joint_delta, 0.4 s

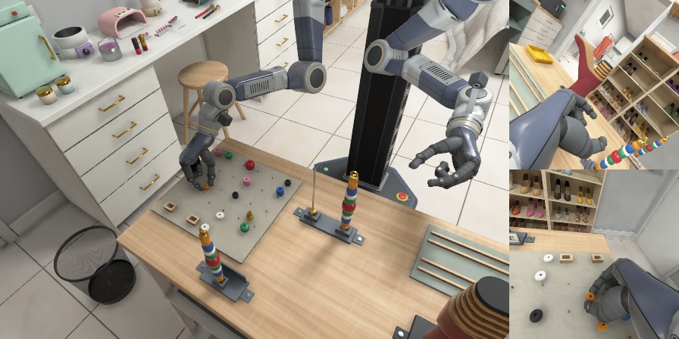R joints -17 28 39 77 -4 -59 14, 618 -246 25, 19 32 -93, 87 -50 0, 5, tips 15 32 124, 16 59 126, 7 44 70, -10 41 62, -21 39 56. L joints 90 -35 -42 118 58 -54 0, 473 235 174, 78 -60 -18, -61 -79 0, 21, tips 16 -21 125, 15 -72 125, 7 -44 74, -10 -40 66, -22 -39 60. Torso joints 556. Base. Camera 992 237 652, -55 -45 -71, -55 83 -9

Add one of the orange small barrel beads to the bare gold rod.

R488510516515491481495495t501507499i501495499m500500498r500501498l500501499 L500500499502498499503501t500501500i500500500m500500500r500500500l500500500 B500500500
